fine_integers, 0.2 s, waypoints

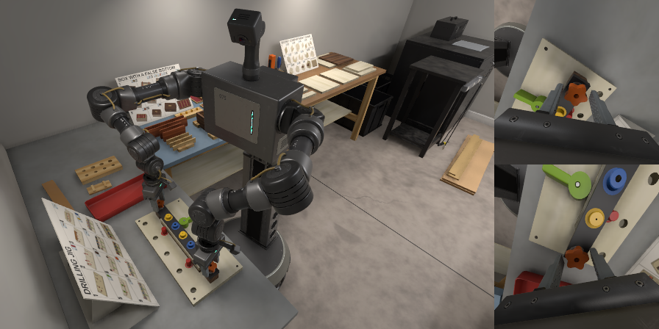R 440 -145 88, 0 0 -100, 89 45 0, 50. L 512 210 89, 0 0 -100, 99 15 0, 50. Base. Camera 865 589 948, -63 -45 -63, -61 79 4
44049,-14509,8750,16413,26783,72,4982,51218,20984,8871,20438,23838,3,4982,0,0,0

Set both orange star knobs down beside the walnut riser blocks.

44074,-14389,8851,21609,22780,58,4982,51231,21041,8832,25435,18403,16,4982,22,1,4
